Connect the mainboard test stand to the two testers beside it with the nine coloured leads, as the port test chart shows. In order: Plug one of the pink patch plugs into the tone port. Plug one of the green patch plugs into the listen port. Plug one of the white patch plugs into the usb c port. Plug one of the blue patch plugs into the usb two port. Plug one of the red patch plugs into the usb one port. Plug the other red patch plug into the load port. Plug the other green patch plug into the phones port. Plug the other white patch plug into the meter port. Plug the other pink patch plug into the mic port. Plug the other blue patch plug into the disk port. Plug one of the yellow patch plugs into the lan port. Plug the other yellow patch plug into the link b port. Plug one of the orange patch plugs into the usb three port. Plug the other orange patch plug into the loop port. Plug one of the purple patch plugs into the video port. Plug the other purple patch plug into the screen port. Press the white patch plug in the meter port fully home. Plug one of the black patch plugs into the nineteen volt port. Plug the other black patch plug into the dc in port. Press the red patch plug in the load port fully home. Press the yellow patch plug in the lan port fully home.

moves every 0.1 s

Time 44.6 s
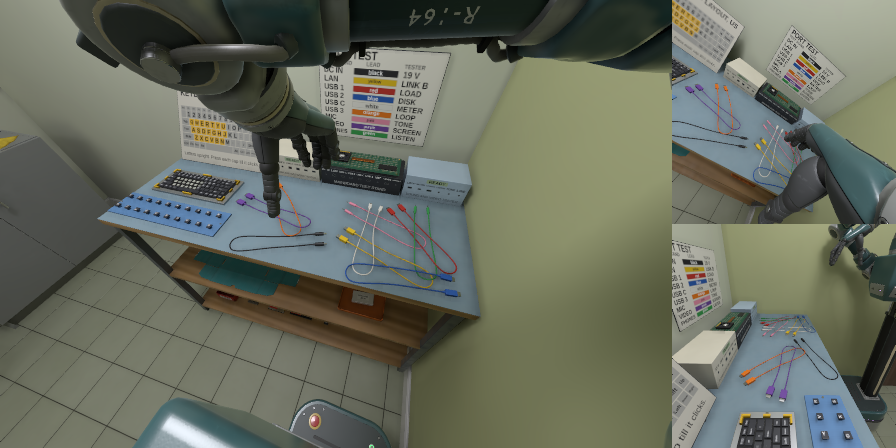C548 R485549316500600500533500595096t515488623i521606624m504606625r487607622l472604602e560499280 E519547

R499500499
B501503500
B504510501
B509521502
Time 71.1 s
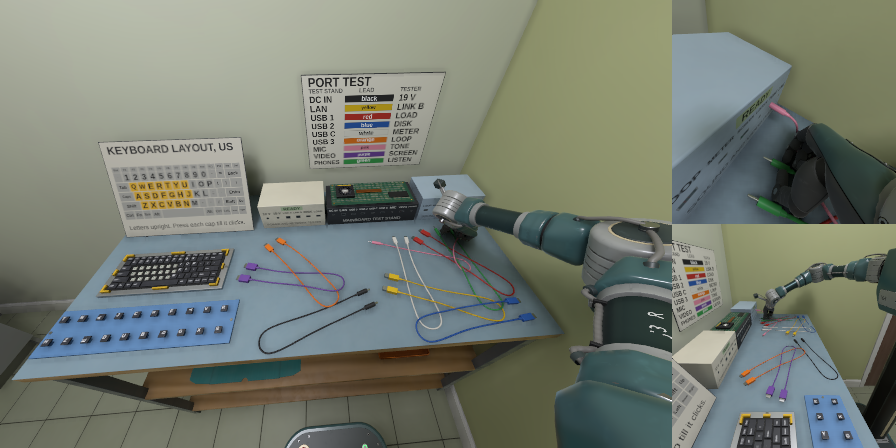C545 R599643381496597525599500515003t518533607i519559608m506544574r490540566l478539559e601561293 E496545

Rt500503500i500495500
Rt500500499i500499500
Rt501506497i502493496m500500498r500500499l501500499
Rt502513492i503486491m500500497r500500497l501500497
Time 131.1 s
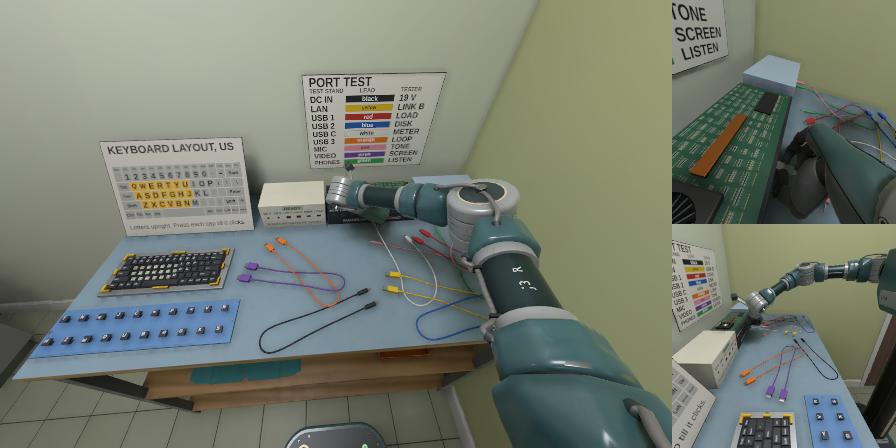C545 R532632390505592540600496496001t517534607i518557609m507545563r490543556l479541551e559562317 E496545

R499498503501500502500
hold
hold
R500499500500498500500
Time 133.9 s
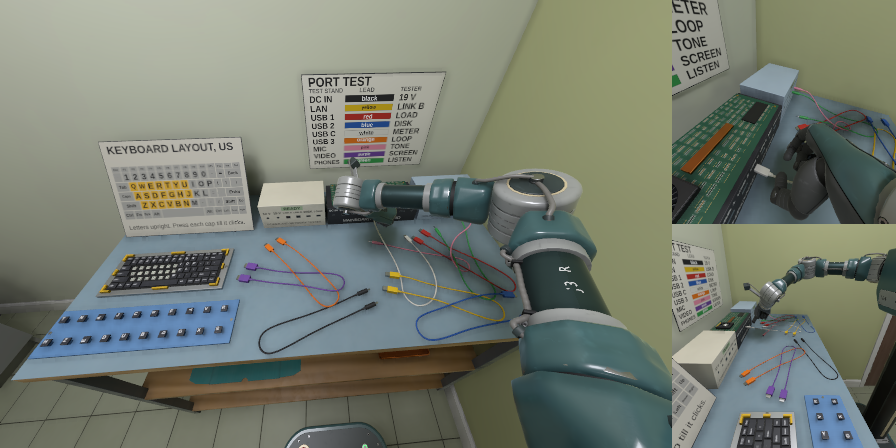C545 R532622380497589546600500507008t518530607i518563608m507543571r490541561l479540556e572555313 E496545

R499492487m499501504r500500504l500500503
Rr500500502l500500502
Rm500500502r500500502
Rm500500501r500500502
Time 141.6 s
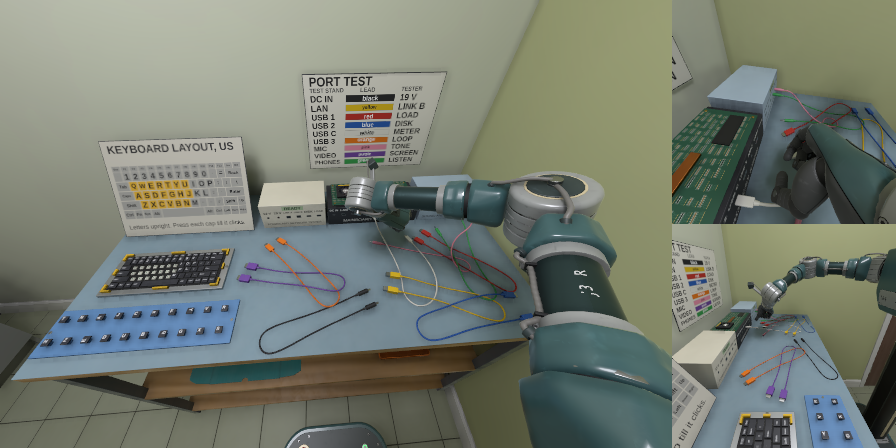C545 R548622377507587549598502482007t517531606i518563608m506543574r490540566l479539559e580555309 E496545

R597493458498547504500
R598492444498552504500
R589491433498554503500
R575492427497553502500
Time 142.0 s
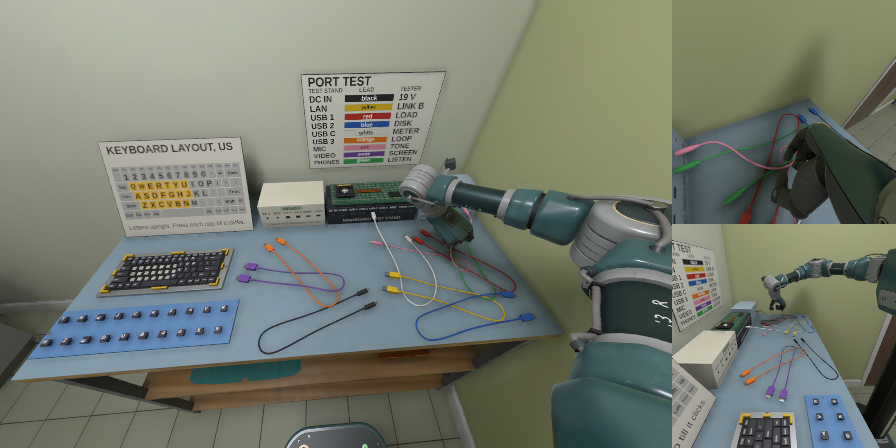C545 R587619355532589533563506423007t517531606i518563608m506543574r490540566l479539559e599556295 E496545

R557493430495549502500
R539495439494541502500
R524496454495530502500e510465483
R512498471497519501500e500461495
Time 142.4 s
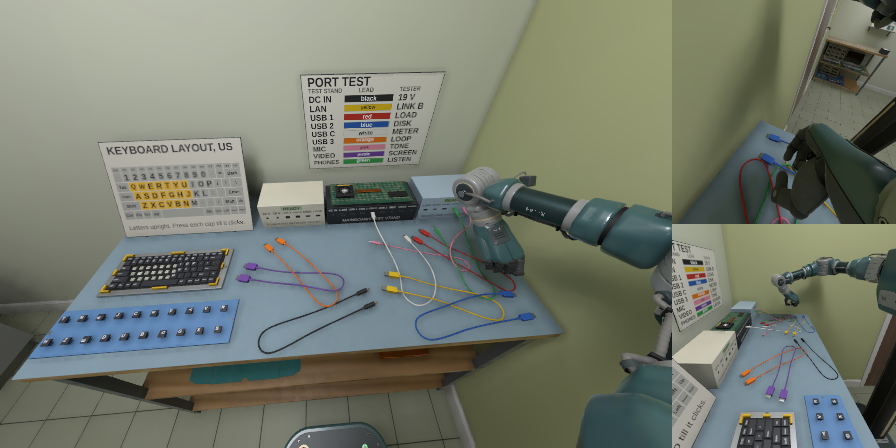C545 R606618330541591506511501401007t517531606i518563608m506543574r490540566l479539559e610550283 E496545

R505497487e497475500
R501499495499503500500
hold
R499499499
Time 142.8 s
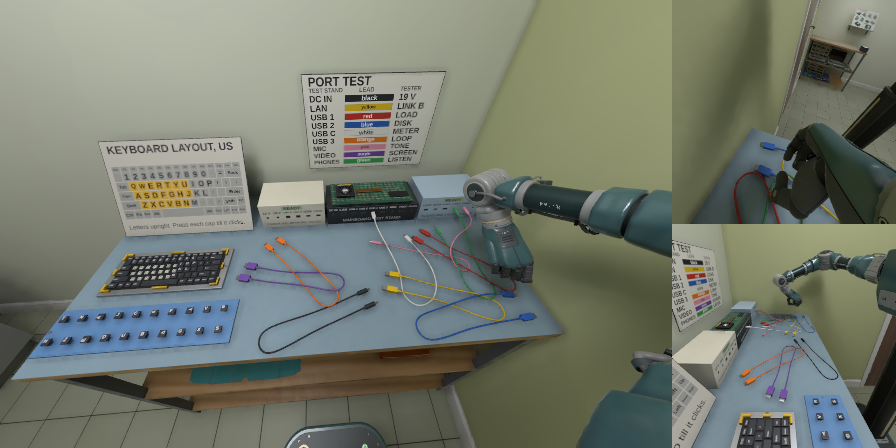C545 R608617327541591501503500400007t517531606i518563608m506543574r490540566l479539559e610543282 E496545

hold
hold
hold
R498499499
hold
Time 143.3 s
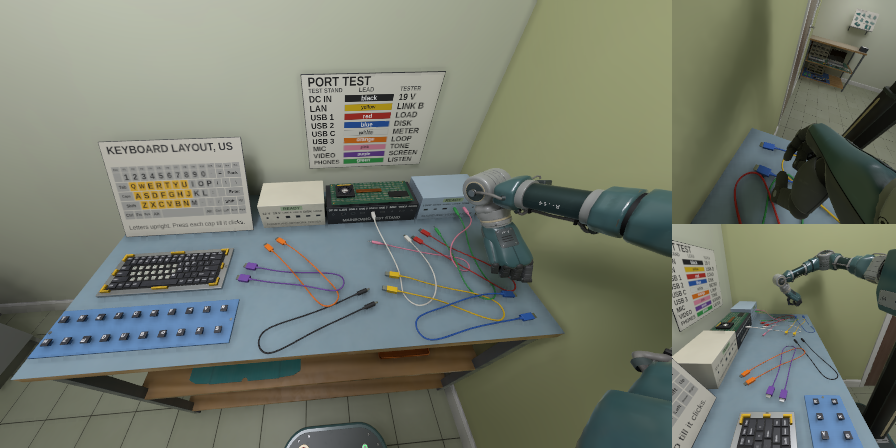C545 R607617327541591501503500400007t517531606i518563608m506543574r490540566l479539559e609543282 E496545

hold
hold
R499506499t500495500i500505500
R499513499
R499519499
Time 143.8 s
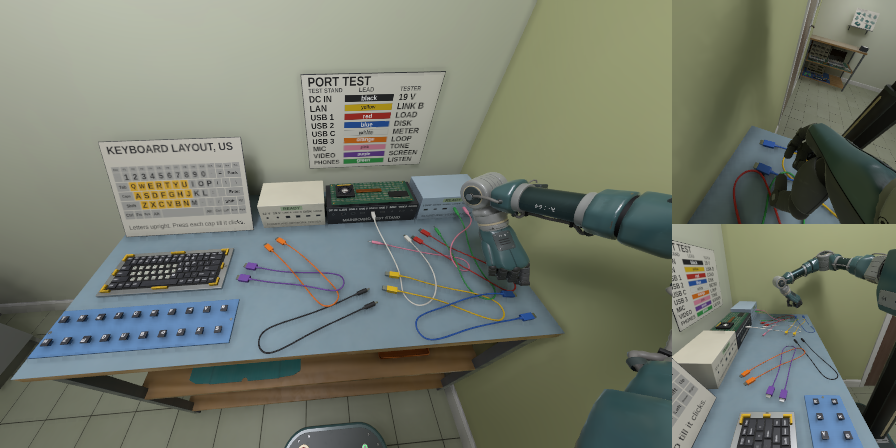C545 R607620327541591501503500400013t517527606i518567608m506543574r490540566l479539559e609544283 E496545

R499522499t500499500
R499520498
R500515498
R499508499
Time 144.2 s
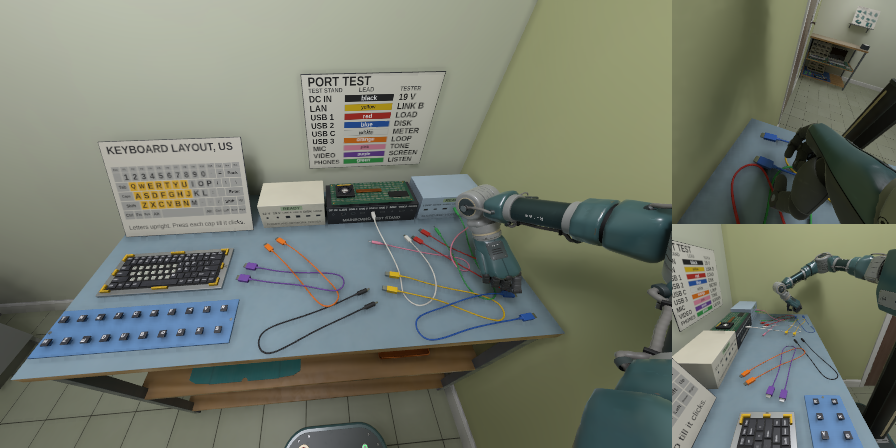C545 R607628326541591501503500400014t517526606i518568608m506543574r490540566l479539559e608547285 E496545

hold
hold
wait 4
R500499498
hold
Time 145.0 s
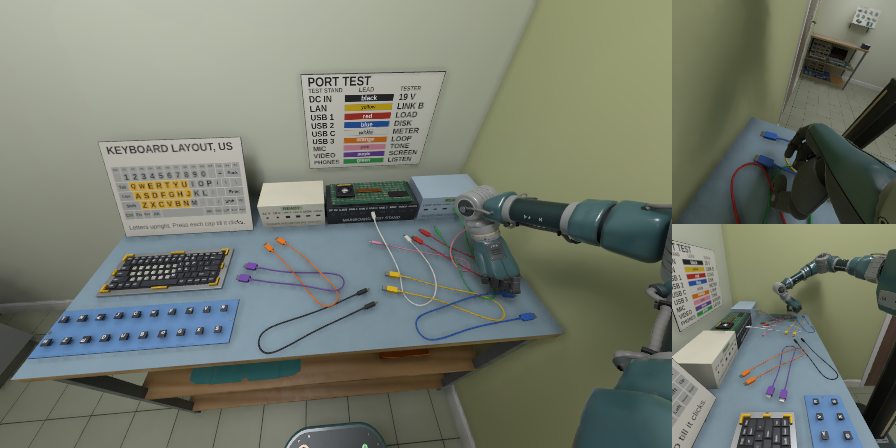C545 R607629327541591501503500400014t517526606i518568608m506543574r490540566l479539559e608547285 E496545

hold
hold
R503508494499500500500
R506518489497500500500t500503499i500497499m500500499
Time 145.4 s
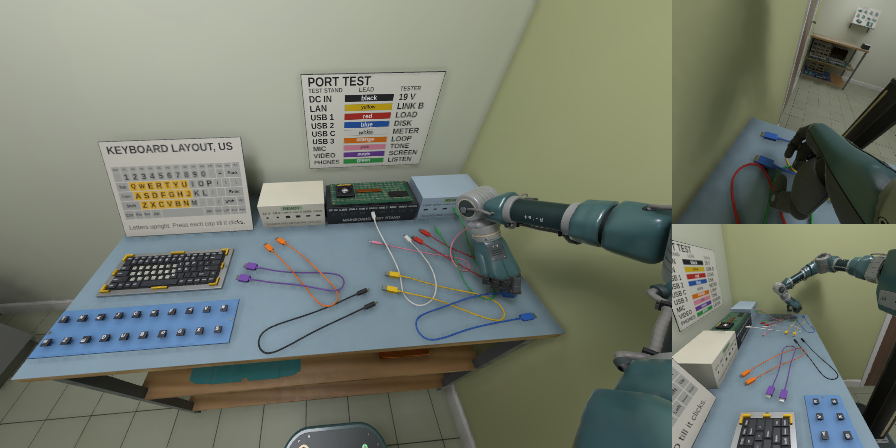C545 R608630326541591501503500400014t517526606i518568608m506543574r490540566l479539559e608548285 E496545

R509525486496500500500t500501500i500498500m500501500
R508526487497500500500t500503499i500497499m500500499
R505523491t500500501i500500501m500500501e500516502
R502517496
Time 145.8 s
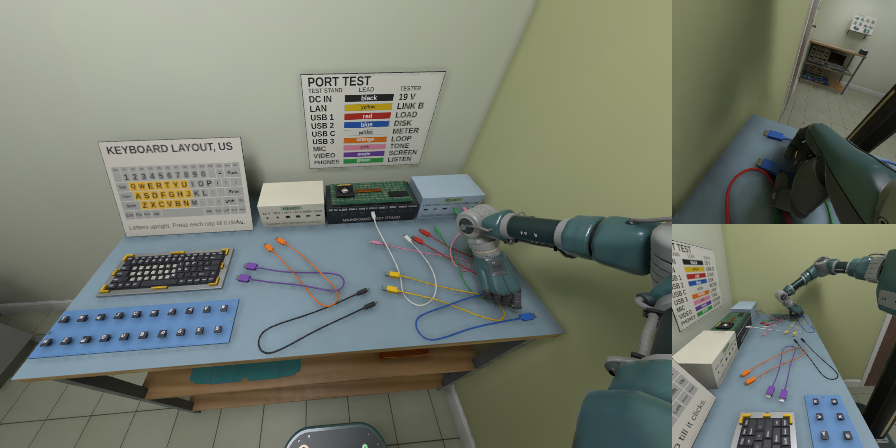C545 R611640321541591497503495400011t517529606i518565607m506543574r490540566l479539559e608553285 E496545

R503509499i500501500
R506504499500500500500t500499500
R507503499
hold
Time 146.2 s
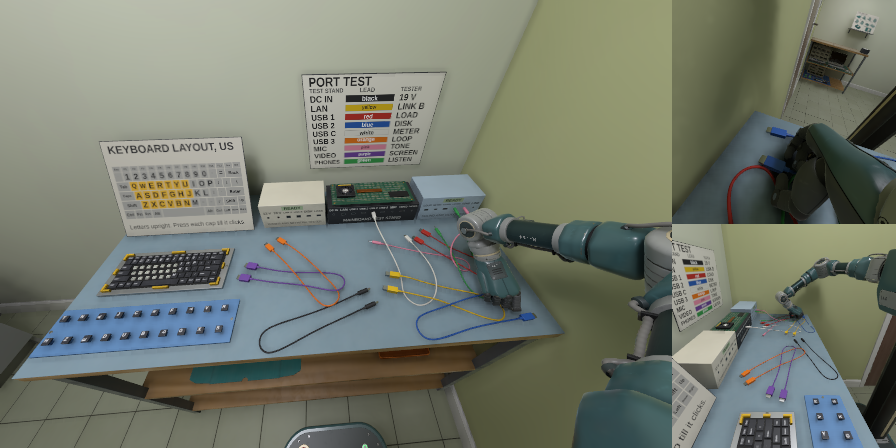C545 R613642322540591497503495400012t516528606i518566607m506543575r490540566l479539559e609555285 E496545

hold
Rt502499501
hold
Rt502498501
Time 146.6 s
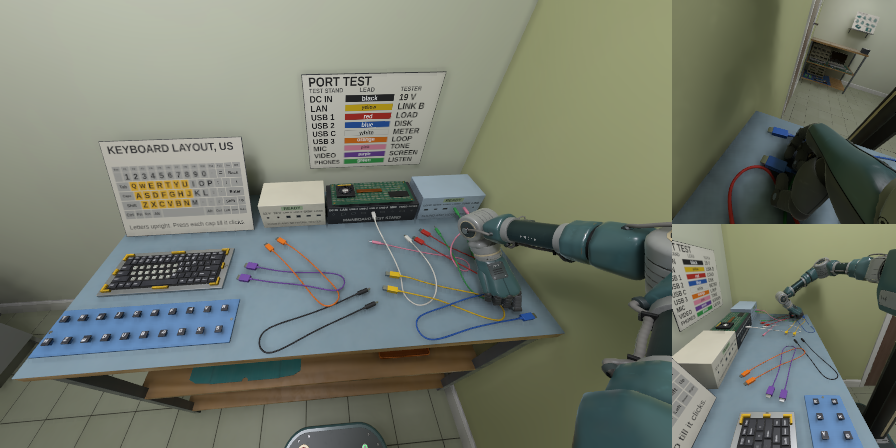C545 R613642322540591497503496400011t516528606i518566607m506543575r490540566l479539559e609554285 E496545

hold
hold
R501501500t503499502
R501500502
hold
